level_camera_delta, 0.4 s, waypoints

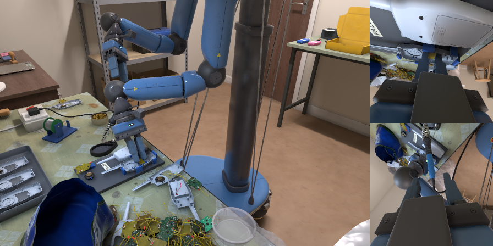R -236 321 921, 21 74 -64, 31 57 76, 50. L -148 517 700, 33 85 -42, 79 0 61, 16. Base. Camera 552, 0 49 87, 100 0 0

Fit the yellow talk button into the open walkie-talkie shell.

L500501500500500500515 B500500500
